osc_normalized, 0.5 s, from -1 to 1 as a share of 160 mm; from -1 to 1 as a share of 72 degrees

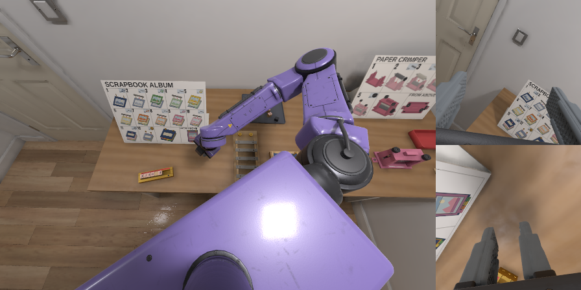R 373 -132 888, 28 11 -95, -93 -22 -29, 27. L 331 435 1261, 96 -27 -7, -23 -92 32, 94. Base. Head -33 64. Camera 102 -34 1528, 36 -24 -90, -54 -84 0

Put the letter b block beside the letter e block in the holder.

[-0.057, -0.683, 0.008, -0.151, -0.016, 0.228, 0.36, 0.000, 0.000, 0.000, 0.000, 0.000, 0.000, -1.00, 0.000, 0.000, 0.000, 0.000, 0.000]
